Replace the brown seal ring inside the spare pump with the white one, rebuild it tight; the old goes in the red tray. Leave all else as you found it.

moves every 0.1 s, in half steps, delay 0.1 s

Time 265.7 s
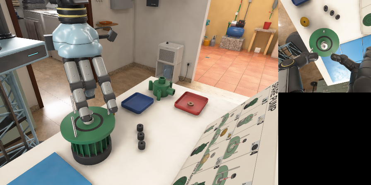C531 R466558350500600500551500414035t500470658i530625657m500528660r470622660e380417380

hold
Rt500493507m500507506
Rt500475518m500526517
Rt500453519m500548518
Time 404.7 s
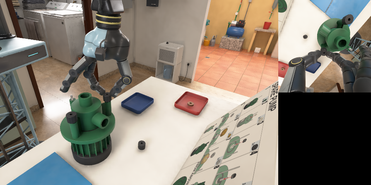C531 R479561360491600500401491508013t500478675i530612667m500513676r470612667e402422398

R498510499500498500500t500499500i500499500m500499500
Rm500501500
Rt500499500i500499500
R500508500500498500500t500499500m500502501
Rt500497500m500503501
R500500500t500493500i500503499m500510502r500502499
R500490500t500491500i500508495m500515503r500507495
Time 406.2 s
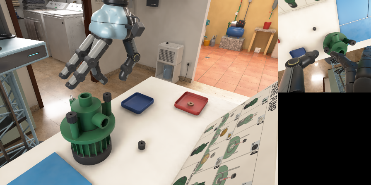C531 R485549358494600495424493436036t500469675i530622660m500528678r470623659e397420397

R527492495501408498500i500504496e496502471
R528494493501408498500e498504471
R528500493503408499500e501508470
R528506493502410501500i500504496e502512468
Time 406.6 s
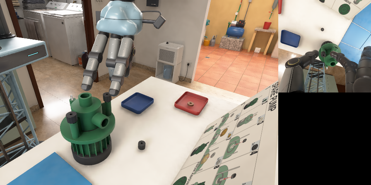C531 R491547357499600493481493402035t500469675i530622660m500528678r470625657e396420391

R525512494502410501500
R526516492501408498500
R526526492503408499500
R526534492503408499500
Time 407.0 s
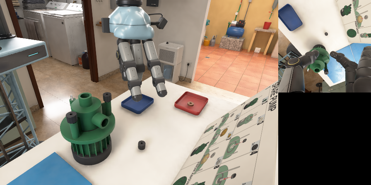C531 R497550355503600494546494411035t500469675i530622660m500528678r470625657e397423384

R528548493502408501500
R528560491500408500500e524542434
R526582492500412500500
R524606491503418499500
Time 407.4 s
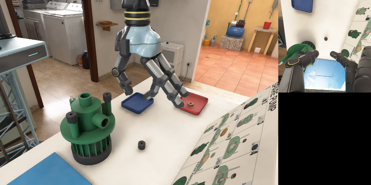C531 R503561354504600497591495460035t500469675i530622660m500528678r470625657e401430373

R520618496503434499500
R514620498501452498500
R507608499498472499500
R503590499498486499500
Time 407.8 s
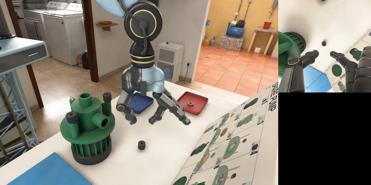C531 R506585353504600501600496503035t500469675i530622660m500528678r470625657e410444360

R502566501500494500500
R500542500501498498500
R500522500
hold
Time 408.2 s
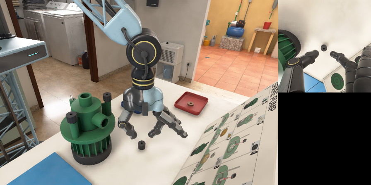C531 R507597353504600501600496507035t500469675i530622660m500528678r470625657e417452356

hold
hold
R498512499e503508495
R500524500e508514493
R500534500e514520493
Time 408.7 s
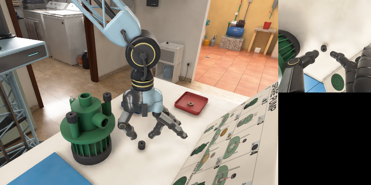C531 R507599353505600501600495507035t500469675i530622660m500528678r470625657e417453356

R500536500e515520496
R500532500e512518497
R500522500e510512498
R500508500e504504500
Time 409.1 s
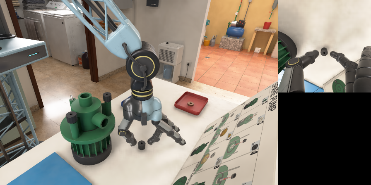C531 R507606353505600501600495507035t500469675i530622660m500528678r470625657e420457355

hold
R500500500
hold
Rt500501500i500503497m500499500
Rt500504500m500496500
hold
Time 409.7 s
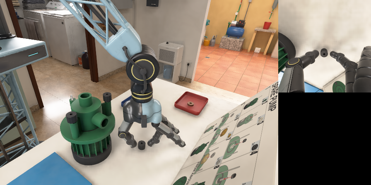C531 R507607353505600501600495507035t500470675i530621660m500528678r470625657e421457355

Rt500504500m500496500
Rt500504500m500496500
Rt500504500m500496500
Rt500504500m500496500
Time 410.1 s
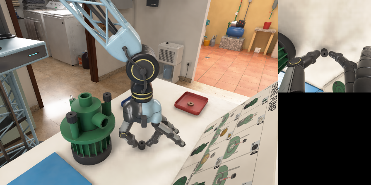C531 R507607353505600501600495507025t500474675i530621660m500523678r470625657e420457355

Rt500499500m500501500
Rt500504499i500503498m500493498r500498502
Rt500509497i500499501m500484494r500493506
Rt500514495i500494504m500479491r500493506
R500492500i500492506m500481492r500492506
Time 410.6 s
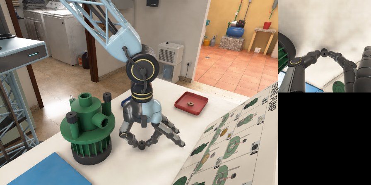C531 R507607353505600501600495507021t500476675i530622660m500520677r470623659e420457355

R500484500t500514495i500492506m500480493r500492506
R500476500i500492505m500481493r500492506
R498468499i500492505r500492505
R498450499i500492505m500480492r500492505
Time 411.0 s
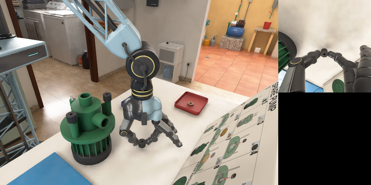C531 R507604353505600501600495507020t500477675i530612667m500520677r470613666e419456355

R497432501500498500500i500492505r500492505
R497410501500496500500i500492505r500492505e461456508
R493398501499492502500i500492504r500492505e454452509
R489392499499488502500e449450509
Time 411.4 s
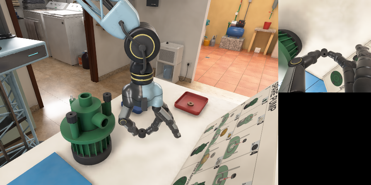C531 R506591353505600500600495508020t500477675i530602673m500520677r470603672e413448357

R486392502502484501500
R481392502502480501500i500497501r500499500
R474394503502472501500
R464396505499462502500
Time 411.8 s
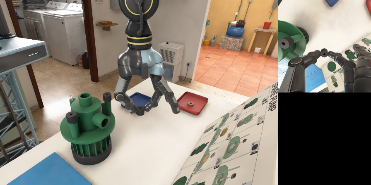C531 R504568353505600501598495519020t500477675i530596676m500520677r470598676e402438360

R455400506499454502500r500498500
R444408507501440503500e424462502
R432418508502428501500r500497501e418466495
R426442507502420501500
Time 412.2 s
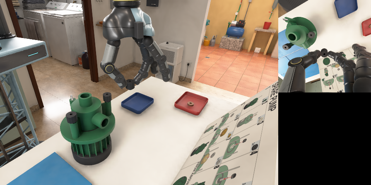C531 R495547355505600501586495550020t500477675i530595676m500520677r470596676e387428362

R422462510501416503500
R422486512501414503500
R418502510503412504500
R416518509503410504500e438500473
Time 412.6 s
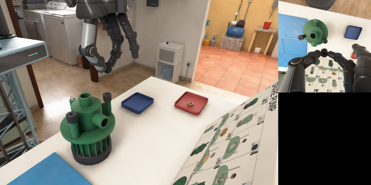C531 R479538357503600503543496590020t500477675i530595676m500520677r470594676e371422362

R415534511502408501500e439508465
R418550510502410501500e446514459
R422562510501418503500e458520454
R440564510501436503500
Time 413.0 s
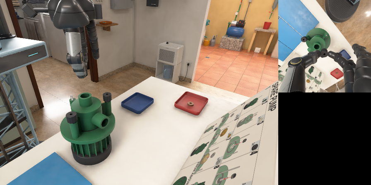C531 R461545359500600504479496598020t500477675i530595676m500520677r470594676e359423356

R461558508502456501500
R480540506500476500500
R490524502
R497512501
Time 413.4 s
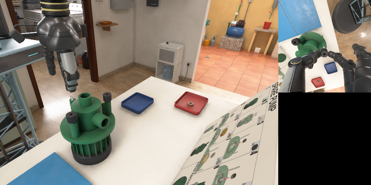C531 R452556361498600504446495584020t500477675i530595676m500520677r470594676e355427349

hold
hold
hold
R500502500
R501506498
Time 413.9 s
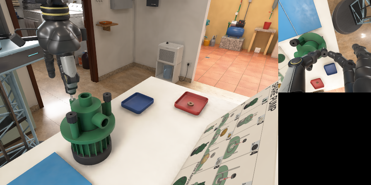C531 R452558361498600504446496584020t500477675i530595676m500520677r470594676e356427349

R501510498
R500510500
R500510500
R500508500500498500500
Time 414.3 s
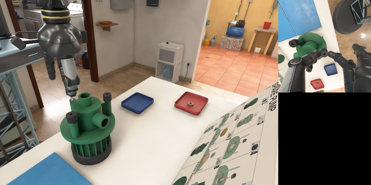C531 R452560360497600504446495584020t500477675i530595676m500520677r470594676e357428348

hold
R500502500500500500500
hold
hold
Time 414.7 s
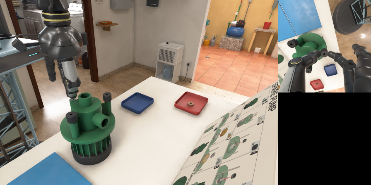C531 R452561361497600504446495584020t500477675i530595676m500520677r470594676e357428347

R500504500m500481493
R500508500
R500510500t500512496m500483494
R500510500500506500500
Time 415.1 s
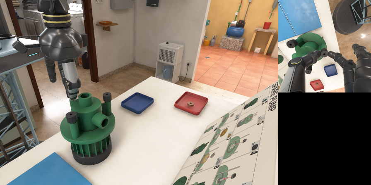C531 R452562360497600504446495584020t500477675i530595676m500520677r470594676e358429347

R500504500500540500500t500511496m500483494
R499498502500576500500
R499498502500594500500
R497498501500598500500
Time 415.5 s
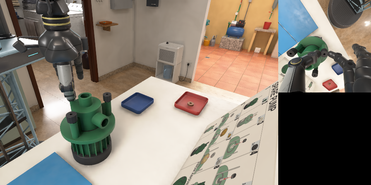C531 R452563360499600505479495598020t500476675i530595676m500520678r470594676e359426351

R498498499503598499500m500485494
R498500499505598498500e505476546
R498500499508598497500
R497500501509598495500
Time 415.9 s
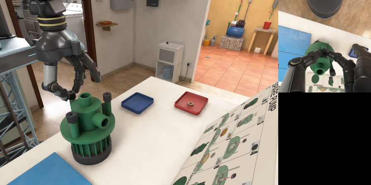C531 R452563360504600507548492587020t500477675i530595676m500520678r470594676e361420363

R497498501505598494500
R496498503502596496500
R498500504501592498500
R499500502500588500500
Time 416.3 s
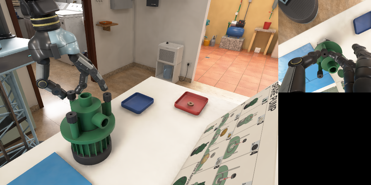C531 R452563360511599504593488535020t500477675i530595676m500521678r470594676e362415374

R499498502498582499500e514486546
R499498502498580499500
R499498502498578499500
R501498503500576500500
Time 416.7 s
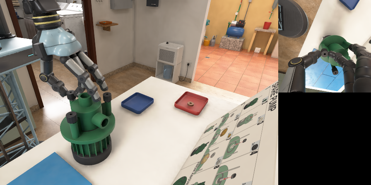C531 R452563360512599497596487476020t500478675i530595676m500521678r470594676e366412384

R501500503500574500500
R499498502500574500500
R499498502498574499500
R500500500497576501500
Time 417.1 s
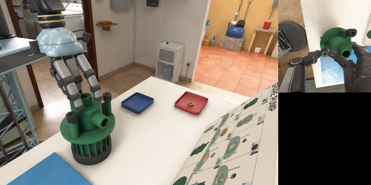C531 R452563361509599492570488429020t500478675i530595676m500521678r470594676e369411391

R500498500499576502500t500509497m500482493
R500498500500578500500
R500498500498580499500e516504508
R500498500497582501500
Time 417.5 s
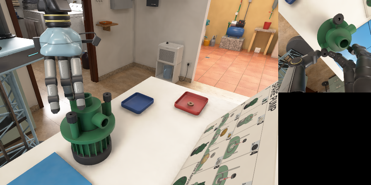C531 R452563361503599488521488403020t500477675i530595676m500521678r470594676e373411394

R500500500500584500500
R500498500503590499500
R500498500505596498500
R498500499506598496500
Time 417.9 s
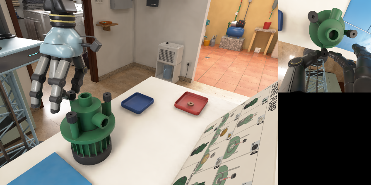C531 R452563361496599490459489409020t500477675i530595676m500520678r470594676e378412395

R498498499507598494500
R498498499505596494500
R498498499502596496500
R499494502499598497500e503500508
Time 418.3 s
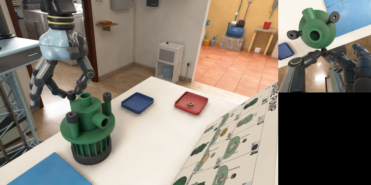C531 R452563360496600498410495458020t500476675i530595676m500520677r470594676e380413396

R500492500500586500500t500511496m500485494
R500492500500550500500
hold
hold
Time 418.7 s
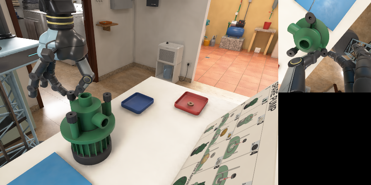C531 R452563360495600500400495506020t500476676i530595676m500519678r470594676e381413397

Rt500511497m500486495
Rt500505499m500494498
Rt500499500m500500499
R498494499500492500500m500500499
R498494499500460500500t500499499m500500499
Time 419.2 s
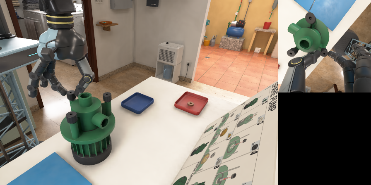C531 R452563360496600500400495505022t500475676i530595676m500521678r470594676e381413398

R498496499500426500500t500499499m500501500
R499498502500408500500t500498499m500502500
R499498502499404502500t500498500i500505497m500504500r500506497
R500500500497402505500i500516491m500504501r500518491
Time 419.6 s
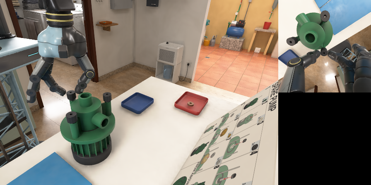C531 R452562360496600498408495461024t500474675i530595676m500521677r470594676e379412397

R502500501494402508500i500517491r500520489
R501500503490402507500i500521487r500518488e488498497
R499500502492404503500i500516489r500512491
R497500501497408501500i500511491r500510492
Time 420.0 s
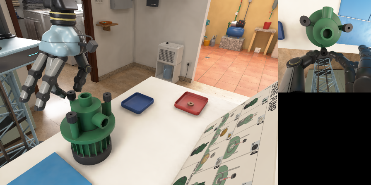C531 R452562361495599490456489411029t500473675i530613666m500525678r470614666e378412396

R500500500500414500500
R499500502500418500500i500502498r500503497
R497498501500420500500i500505496r500502498
R498498499501422498500i500505496
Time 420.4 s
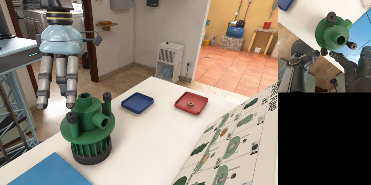C531 R452562361502599487519487403029t500473675i530620661m500525678r470623658e373411395

R498500499503424499500
R498500499502426501500
R499500497500426500500
R501500498500426500500
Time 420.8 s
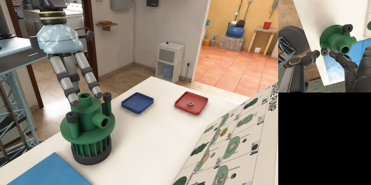C531 R452561361508599491568488428029t500473675i530624658m500525678r470624657e369410393

R498500499501426498500e481504469
R498500499503426499500i500502498
R499500497502424501500
R501500498500422500500
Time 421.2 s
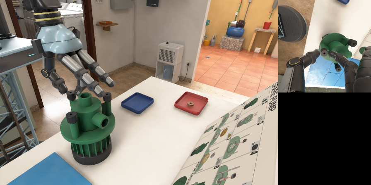C531 R452561361512599496595487473029t500473675i530623658m500525678r470624657e366411388

R502500501500422500500
R500500500502420501500
R499500497502414501500
R501502498502410501500e486522436
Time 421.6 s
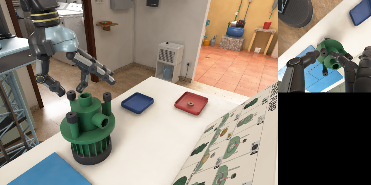C531 R452561361512599503595488529029t500473675i530623659m500525678r470624657e363412380

R501500498496406503500
R503500499492404507500
R502500501490404507500
R503500504494404504500e500522453
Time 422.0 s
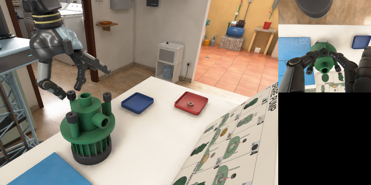C531 R452562360505600507555492583029t500473675i530623659m500525678r470624657e362417369

R500500500496404503500
R498500499497404501500
R500504500500402500500
R500508500500406500500e490536436
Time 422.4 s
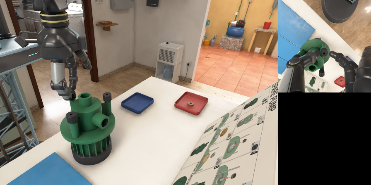C531 R452562360499600504488496599029t500473675i530623659m500525678r470624657e361421359

R501508498500440500500
R502504501500476500500
Rt500499501
hold
